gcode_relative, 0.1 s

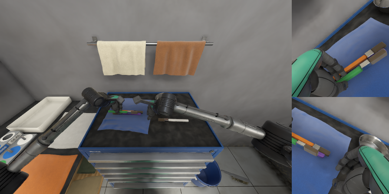R 458 -18 172, 2 23 -97, 100 -6 1, 17, tips 16 33 123, 21 65 125, 4 66 125, -13 65 122, -27 68 109. L 507 157 164, 5 -8 -100, -99 15 -6, 7, tips 15 -35 125, 21 -56 126, 4 -57 124, -13 -56 121, -27 -52 109. Base. Head 0 36. Camera 100 0 580, 79 0 -61, 0 -100 0

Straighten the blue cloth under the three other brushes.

T1 G91 G1 X-6.1 Y-3.0 Z0.4 A0.7 B0.0 C-0.3 S14.6
T1 M100 (thumb) 1.1 7.1 -1.7
T1 M100 (index) 0.0 -4.0 -0.2
T1 M100 (middle) -1.0 -1.3 0.0
T2 G91 G1 X-1.0 Y-3.9 Z-2.4 A0.3 B-0.9 C-0.2 S0.0
